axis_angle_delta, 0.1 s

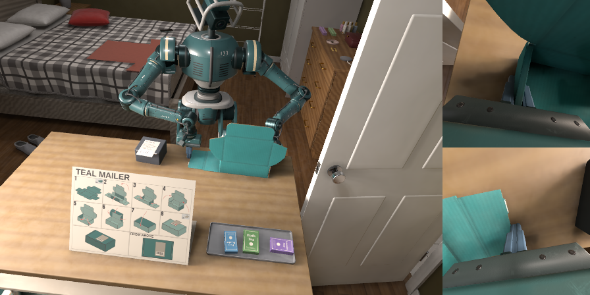R 391 -105 12, 1 -1 -100, -17 -99 1, 0. L 486 272 20, 45 -7 -89, -16 -99 0, 9. Base. Camera 1552 -87 973, -78 9 -61, 7 100 7

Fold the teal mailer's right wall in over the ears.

right position: 0.2 0.7 -0.1; rotation: 0.99 0.15 0.01 0.6; gripper: 0.0
left position: 0.2 0.0 -1.6; rotation: -0.72 -0.31 0.62 0.5; gripper: 0.8
base: 0.0 0.0 0.0
